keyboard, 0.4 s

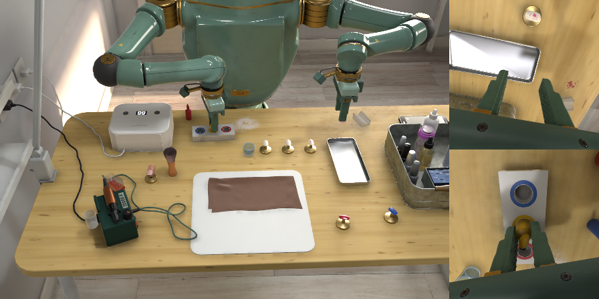R -53 958 1224, 0 100 0, -27 0 96, 18. L 324 859 1151, 0 100 1, -2 -1 100, 42. Base. Camera 1753, -1 66 76, 100 2 0

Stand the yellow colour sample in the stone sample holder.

R> f3 w1 x18
